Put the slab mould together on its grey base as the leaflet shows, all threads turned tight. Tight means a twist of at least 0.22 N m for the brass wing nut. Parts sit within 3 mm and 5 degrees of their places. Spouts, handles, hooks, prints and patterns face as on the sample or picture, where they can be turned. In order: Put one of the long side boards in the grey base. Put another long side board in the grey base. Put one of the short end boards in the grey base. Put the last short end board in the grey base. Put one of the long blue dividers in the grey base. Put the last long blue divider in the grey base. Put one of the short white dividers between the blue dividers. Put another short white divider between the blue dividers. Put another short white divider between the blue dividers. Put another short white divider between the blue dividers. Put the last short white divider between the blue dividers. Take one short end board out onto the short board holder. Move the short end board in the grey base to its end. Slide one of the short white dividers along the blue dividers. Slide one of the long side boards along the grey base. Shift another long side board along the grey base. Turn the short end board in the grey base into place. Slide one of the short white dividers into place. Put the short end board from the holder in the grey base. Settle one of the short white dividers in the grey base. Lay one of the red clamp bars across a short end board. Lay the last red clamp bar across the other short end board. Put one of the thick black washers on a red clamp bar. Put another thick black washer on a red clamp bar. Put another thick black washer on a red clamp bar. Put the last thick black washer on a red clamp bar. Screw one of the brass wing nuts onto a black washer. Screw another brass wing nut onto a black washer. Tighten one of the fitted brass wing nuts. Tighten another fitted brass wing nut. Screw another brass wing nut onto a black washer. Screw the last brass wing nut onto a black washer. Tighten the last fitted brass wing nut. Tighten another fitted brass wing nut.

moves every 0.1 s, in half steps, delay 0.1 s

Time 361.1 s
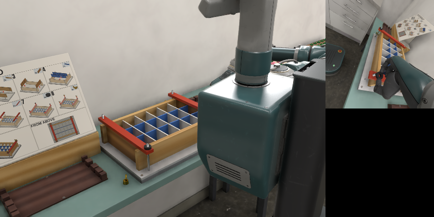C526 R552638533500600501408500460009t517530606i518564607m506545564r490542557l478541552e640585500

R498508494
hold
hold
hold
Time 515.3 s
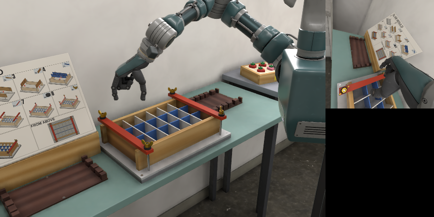C526 R470605491498600500400498507047t515504624i515589626m506544574r490540566l478539560e547543554

hold
hold
hold
R500500500
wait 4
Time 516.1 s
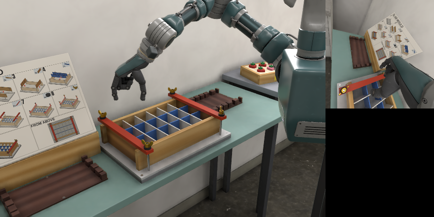C526 R470605492498600500400498507047t515504624i515589626m506544574r490540566l478539560e547544554

hold
hold
hold
hold
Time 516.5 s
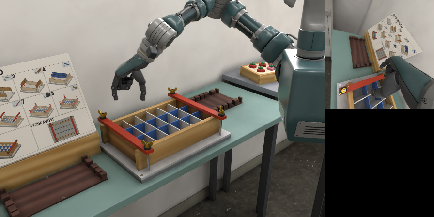C526 R470605492498600500400498507047t515504624i515589626m506544574r490540566l478539560e547544554

hold
hold
hold
hold
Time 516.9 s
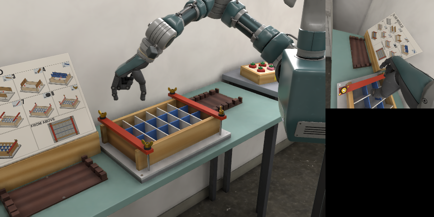C526 R470605492498600500400498507047t515504624i515589626m506544574r490540566l478539560e547544554

done
